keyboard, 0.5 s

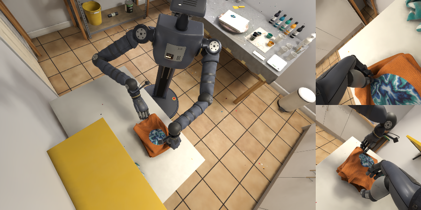R 25 892 384, 10 98 -15, 55 -18 -82, 44, tips 15 17 125, 21 76 126, 4 77 125, -12 77 122, -28 79 109. L 194 956 206, -24 93 29, -59 -37 71, 0, tips 14 -38 126, 22 -51 126, 3 -51 127, -12 -47 121, -27 -49 110. Base. Camera 1040, 12 89 45, 99 -13 0

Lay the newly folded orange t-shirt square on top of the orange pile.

R> x1 L> d6 r2 s15 e1
